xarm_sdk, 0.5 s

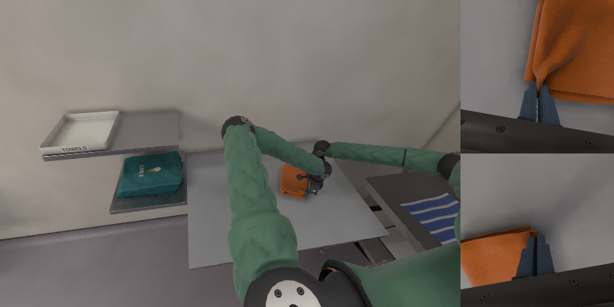R 855 -242 32, 15 5 -99, -38 -92 -10, 3. L 690 -168 39, 10 5 -99, 92 -38 8, 5. Base. Camera 31 334 966, 73 -9 -67, -10 -99 2
right.set_servo_cartesian([854.9, -241.5, 32.2, -174.0, -6.6, -23.3])
right.set_gripper_position(23)
left.set_servo_cartesian([690.3, -168.4, 38.7, 175.7, -4.9, 67.7])
left.set_gripper_position(36)
base.move(0.0, 0.0, 0.0)

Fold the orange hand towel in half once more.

right.set_servo_cartesian([854.7, -240.8, 47.9, -174.0, -6.6, -23.3])
right.set_gripper_position(40)
left.set_servo_cartesian([691.2, -166.1, 53.8, 175.6, -0.8, 67.7])
left.set_gripper_position(0)
